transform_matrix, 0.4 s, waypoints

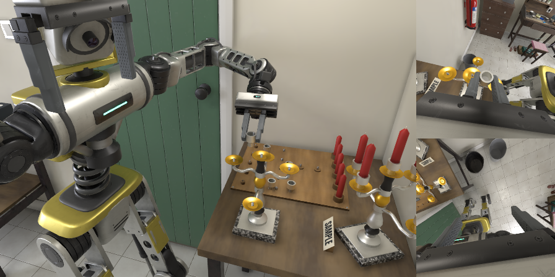R 286 -187 533, 0 0 -100, 0 -100 0, 110. L 358 204 272, 15 -81 -57, -98 -18 0, 26. Base. Camera 571 -433 648, -41 77 -50, 89 45 -3
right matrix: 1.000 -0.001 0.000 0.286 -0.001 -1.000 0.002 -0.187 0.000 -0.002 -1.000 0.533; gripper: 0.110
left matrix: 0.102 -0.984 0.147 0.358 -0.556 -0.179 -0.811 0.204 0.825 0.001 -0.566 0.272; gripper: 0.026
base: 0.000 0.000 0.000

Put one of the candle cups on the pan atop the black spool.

left matrix: 0.102 -0.984 0.147 0.391 -0.556 -0.179 -0.812 0.191 0.825 0.001 -0.565 0.268; gripper: 0.020
